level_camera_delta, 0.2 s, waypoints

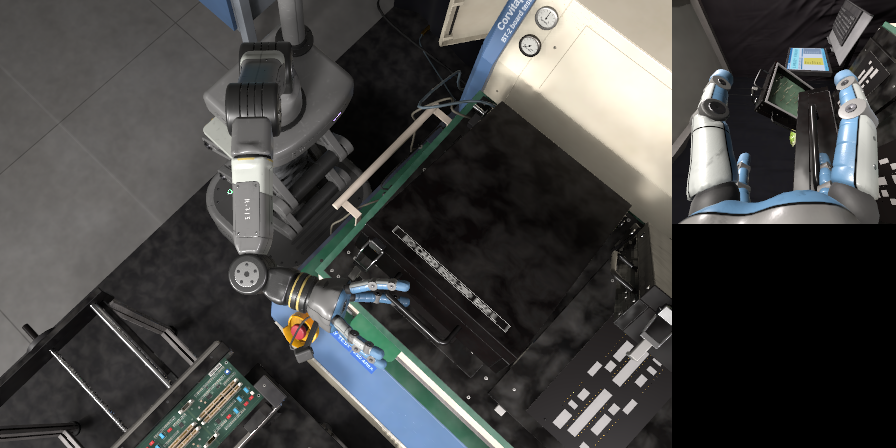R 82 974 123, 92 -12 -37, 34 71 61, 126, tips 0 -73 123, 72 0 123, 0 73 123, -72 0 123. Camera 1658, 0 96 28, 100 0 0

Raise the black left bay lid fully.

R508460512499501495499t500500500i500500500m500497501r500500500
